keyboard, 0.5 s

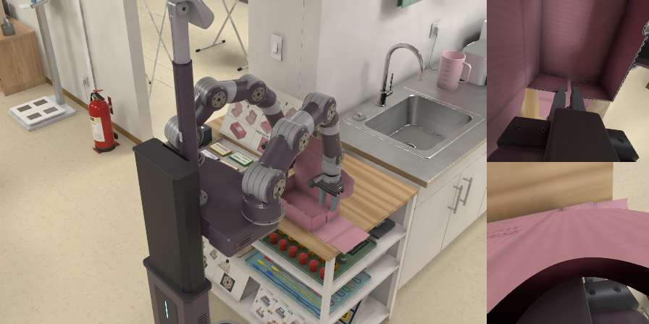R 303 1297 1604, 0 100 0, 66 0 -75, 45. L 142 1316 1789, 1 100 0, -75 1 -66, 13. Base. Camera 1393, -1 57 82, 100 1 0

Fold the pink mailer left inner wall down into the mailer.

R> f72 s1 x20
